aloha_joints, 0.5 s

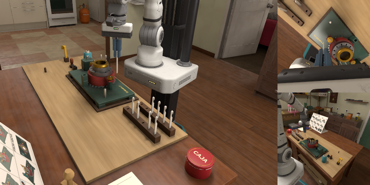R joints -16 1 122 1 57 -18, 421 109 204, 0 1 -100, 57 -82 -1, 3. Torso joints 384. Camera 1035 734 527, -67 -55 -49, -65 75 5
[-0.287, 0.013, 2.123, 0.010, 0.999, -0.320, 0.03, 0.384]

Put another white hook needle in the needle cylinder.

[0.061, -0.094, 2.118, 0.002, 1.115, -1.273, 0.00, 0.384]
